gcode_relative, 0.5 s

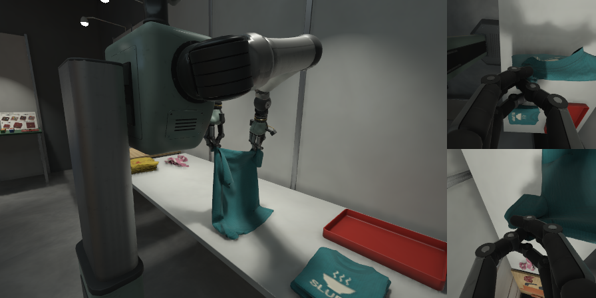R 620 106 312, 24 26 -93, -97 0 -25, 0, tips 0 -1 141, 23 -7 141, 0 14 150, -23 -11 141. L 338 108 356, 0 0 -100, 100 0 0, 0, tips 0 2 142, 23 7 141, 0 -13 150, -23 8 141. Base. Camera -220 -568 533, 65 72 -22, 74 -67 1

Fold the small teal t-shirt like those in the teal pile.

T1 G91 G1 X0.5 Y46.1 Z-41.6 A3.3 B0.2 C1.1 S0.0
T2 G91 G1 X0.3 Y46.2 Z-40.9 A0.0 B0.0 C-0.2 S0.1
